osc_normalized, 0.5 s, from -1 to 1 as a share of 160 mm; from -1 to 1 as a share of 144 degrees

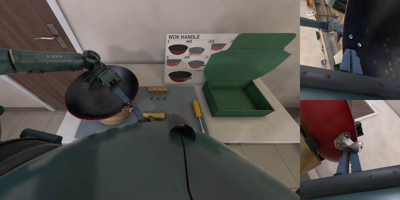R 324 135 966, 53 65 55, -31 -45 84, 7. L 335 168 988, -41 -75 -52, 39 38 -84, 2. Base. Head 12 55. Camera 100 15 1363, 56 12 -82, 21 -98 0

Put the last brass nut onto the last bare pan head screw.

[0.000, 0.003, 0.002, 0.000, 0.000, 0.000, 1.00, -0.001, 0.000, 0.002, 0.000, 0.000, 0.000, 0.70, 0.000, 0.000, 0.000, 0.000, 0.000]
